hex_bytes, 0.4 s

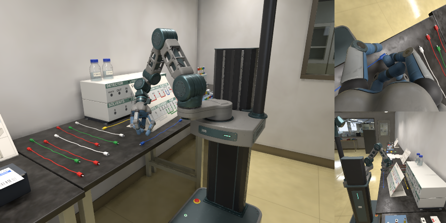R -142 391 948, -2 77 -64, -97 15 21, 10, tips 0 -41 157, 6 0 150, 0 -12 139, 23 0 99. Base. Camera 1250, -1 29 96, 100 2 0

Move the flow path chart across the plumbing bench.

6BB80B7C06A195CB7CE4D800800800800800800800800800800800800800800800
